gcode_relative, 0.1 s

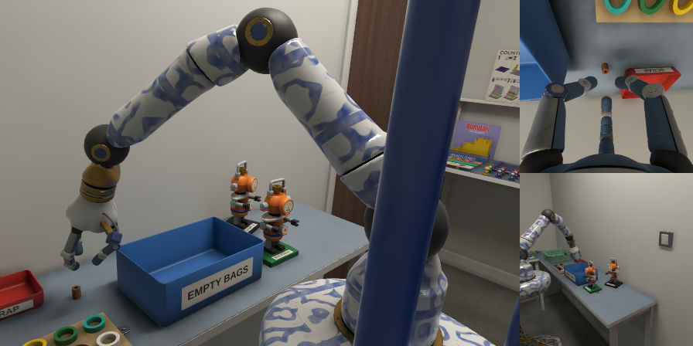R 472 402 908, 24 19 -95, 18 96 24, 32, tips 0 -24 147, 20 12 147, -21 12 147. Base. Camera -282 422 1305, 85 -45 -28, -46 -89 6

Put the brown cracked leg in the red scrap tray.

G91 G1 X1.7 Y0.1 Z-8.9 A0.4 B-0.2 C-0.2 S31.8
